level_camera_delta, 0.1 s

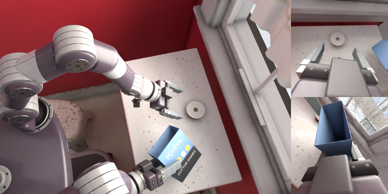R 81 898 135, 80 32 50, 56 -71 -44, 58. L 119 909 348, 75 66 -5, -5 -1 -100, 94. Camera 1784, 0 92 38, 100 0 0

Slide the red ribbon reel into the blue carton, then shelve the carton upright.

R500500500500500500495 L513515502500500499491
